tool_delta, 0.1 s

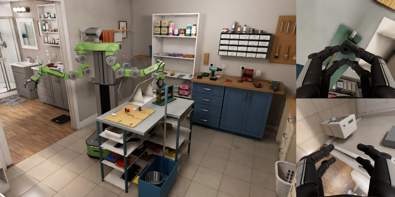R -1252 631 1961, -56 71 -44, -56 -71 -43, 53, tips 19 -34 146, 18 35 146, -18 35 146, -18 -34 146. L 149 673 2190, 0 100 0, -98 0 19, 21, tips 19 18 146, 18 -19 146, -18 -5 145, -18 5 145. Base. Camera 896, 0 35 94, 100 -1 0

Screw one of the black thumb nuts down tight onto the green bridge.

R500500500500500500501t500500500i500500500m500500500r500500500 L500500504499501500485t500483493i500522490m500521488r500479488 B500500500
